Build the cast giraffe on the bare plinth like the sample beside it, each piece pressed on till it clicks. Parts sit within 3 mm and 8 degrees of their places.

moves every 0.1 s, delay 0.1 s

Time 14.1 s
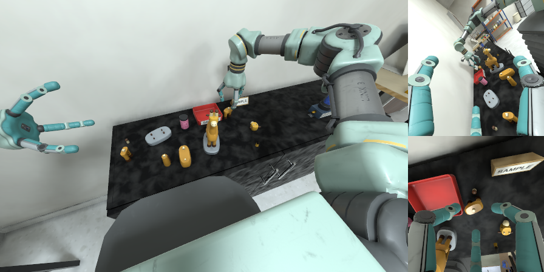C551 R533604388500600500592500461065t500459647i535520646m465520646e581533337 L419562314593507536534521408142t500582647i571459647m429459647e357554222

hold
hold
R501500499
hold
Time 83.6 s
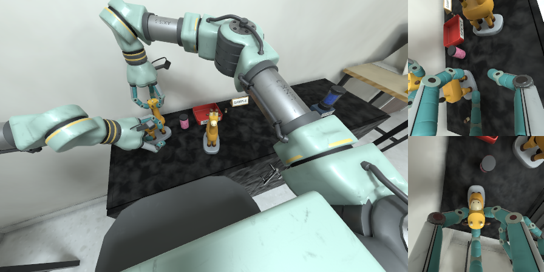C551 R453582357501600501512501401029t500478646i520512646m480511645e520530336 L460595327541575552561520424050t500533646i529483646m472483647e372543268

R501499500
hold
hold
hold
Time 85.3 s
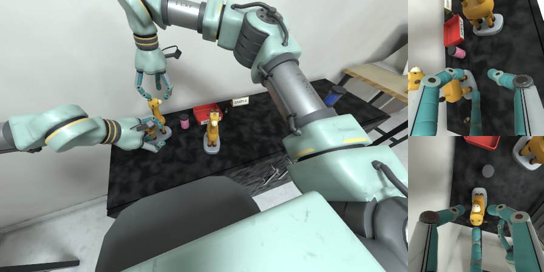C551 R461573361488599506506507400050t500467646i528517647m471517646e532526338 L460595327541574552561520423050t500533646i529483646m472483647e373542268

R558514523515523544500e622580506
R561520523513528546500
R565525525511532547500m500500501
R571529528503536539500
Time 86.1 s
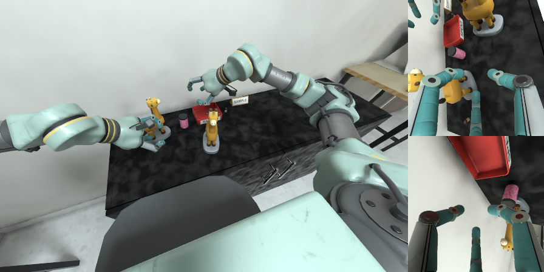C551 R497586379444570544438501421051t500467646i529517647m471517647e592566333 L460594327541575552561520423050t500533646i529483646m472483647e372542268

R555532530461534477500
R552531528461530473500
R550531526462527472500
R548532525466522474500
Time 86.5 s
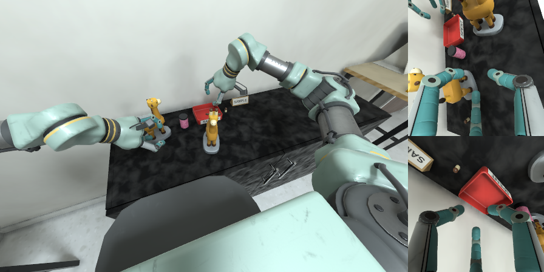C551 R516598388475593527414491449050t500467646i529517647m471517647e590560335 L460594327541575552561520423050t500533646i529483646m472483647e372542267

R545532522474517479500
R537531518483511486500
R525526511491506492500
R514520506
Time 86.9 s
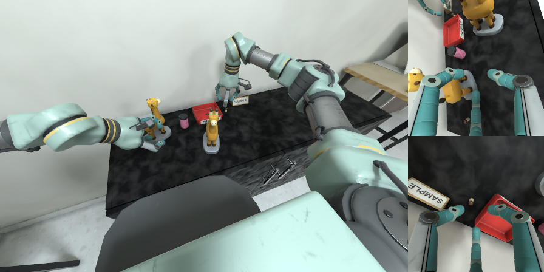C551 R529608394498600502406499466050t500467646i529517647m471517647e578554340 L460594327541575552561520423050t500533646i529483646m472483647e372542267

R506514501499501498500
R502509500
R500505499
hold
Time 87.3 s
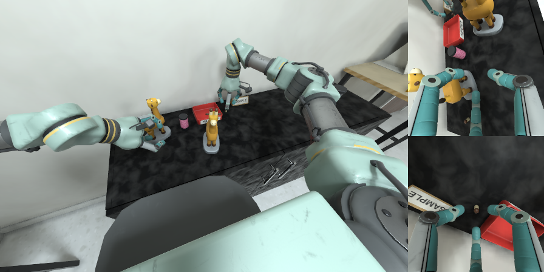C551 R532613395500600500405500468050t500467646i529517647m471517647e576556340 L460594327541575552561520423050t500533646i529483646m472483647e372542267

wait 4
R499498498
R498498498
hold
hold
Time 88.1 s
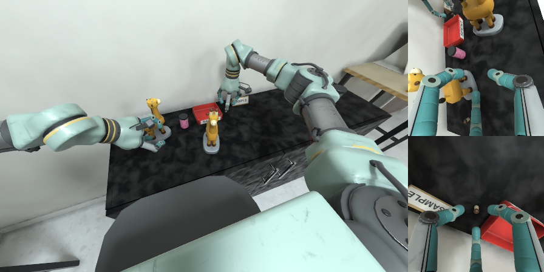C551 R531614395500600500405500468050t500467646i529517647m471517647e576557340 L460594327541575552561520423050t500533646i529483646m472483647e372542267

hold
hold
R499507499t500506500i494496500m506496500
R498514499t500511500i490494500m511493500
R498520499t500511500i490494500m511493500
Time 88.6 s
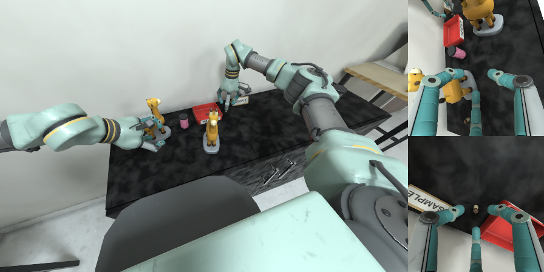C551 R531614395500600500405500468049t500468646i528516647m472517647e576557340 L460594327541575552561520423050t500533646i529483646m472483647e372542267

R499520499t500501500i497498499m503498499
R500517499t500505498i493496497m507496496
R500513499t500501500i499499500m502499499
R500508498t500505499i495497499m506497499
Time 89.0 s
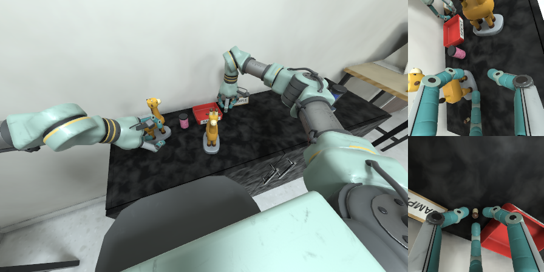C551 R530620395500600500405500468030t500476646i519511646m481511646e575560340 L460594327541575552561520423050t500533646i529483646m472483647e372542267

Rt500506499i493496498m508496498
Rt500506498i492495497m509495497
Rt500499501i501501501m499501501
Rt500501500i499499500m500500501
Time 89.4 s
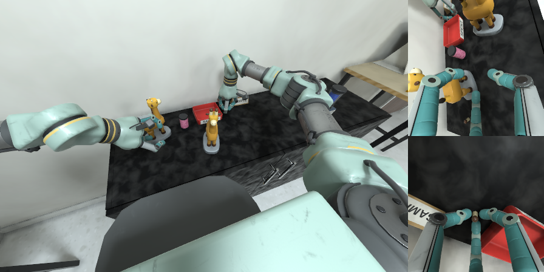C551 R530622395500600500405500468014t500483645i512507644m489507644e575562340 L460594327541575552561520423050t500533646i529483646m472483647e372542267

Rt500497502i505503503m493504503
Rt500501501i500500502m500500502
R500499499t500502501i499499501m501499501
Rt500504501i497498501
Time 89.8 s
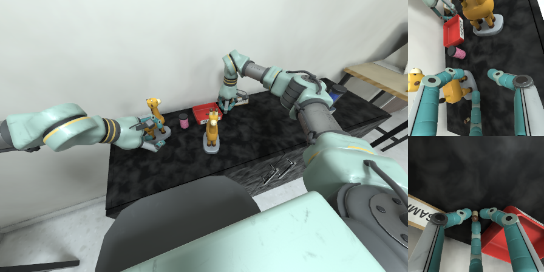C551 R530622395500600500405500468018t500482646i515508646m486508646e575562340 L460594327541575552561520423050t500533646i529483646m472483647e372542267

Rt500505500i496498500m503498500
Rt500503500i499500500m501500500
Rt500504498i495497497m505497498
Rt500502500i499499500m501499500
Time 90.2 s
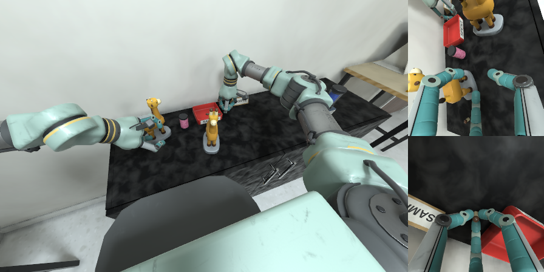C551 R530622395500600500405500468010t500487647i511507647m489507646e575562340 L460594327541575552561520423050t500533646i529483646m472483647e372542267

Rt500503499i496497498m503498498
Rt500505498i494496497m505497497
hold
Rm505497498
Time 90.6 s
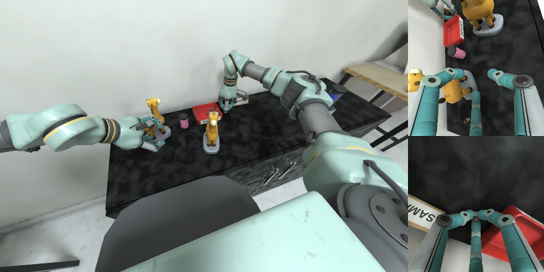C551 R530622395500600500405500468007t500488646i510506646m491505645e575562340 L460594327541575552561520423050t500533646i529483646m472483647e372542267

Ri494496497
Rt500505498m505497498
R500496498i493496497m506497497
R498487498
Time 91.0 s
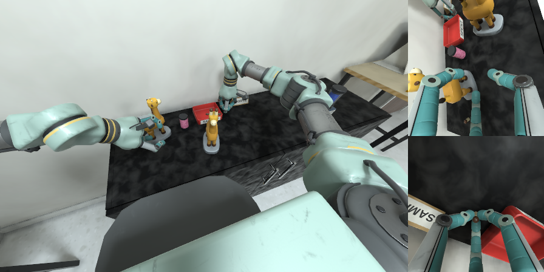C551 R530622395500600500405500468006t500488646i510506646m491505646e575562340 L460594327541575552561520423050t500533646i529483646m472483647e372542267

R494474496503501502500
R485457491510501509500t500504498i494496497m505497497
R475444484519502517500i495497497m504497498
R465440478527502525500m504498498
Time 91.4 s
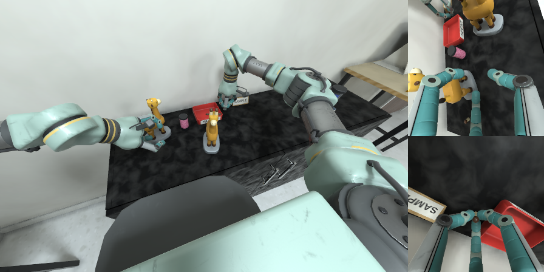C551 R528615394497600504405498468006t500488646i509506646m491505646e576559340 L460594327541575552561520423050t500533646i529483646m472483647e372542267

R459441474531503532500
R454445472532503537500
R449446470529503540500
R443446468521503539500
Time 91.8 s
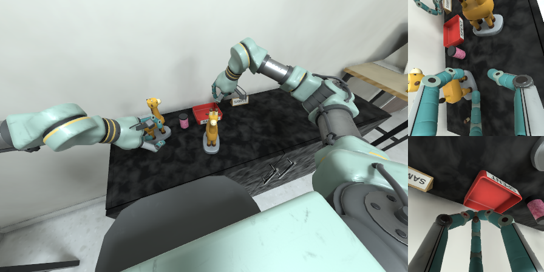C551 R515598389468588534408479468006t500488646i509506646m491505646e591563334 L460594327541575552561520423050t500533646i529483646m472483647e372542268

R437447465512502534500
R433448465499501523500
R429450466487501510500
R427453467477501494500
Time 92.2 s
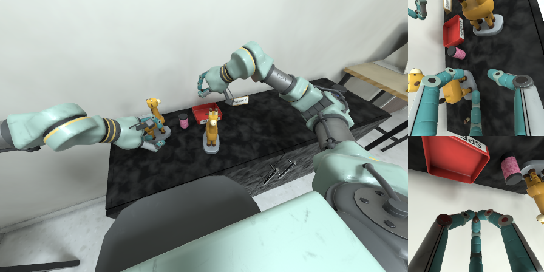C551 R496583380443569546418455466006t500488646i509506646m491506646e592571332 L460594327541575552561520423050t500533646i529483646m472483647e372542268

R427457468470501481500
R431461469469501471500
R436466470470502466500
R443471472475503465500
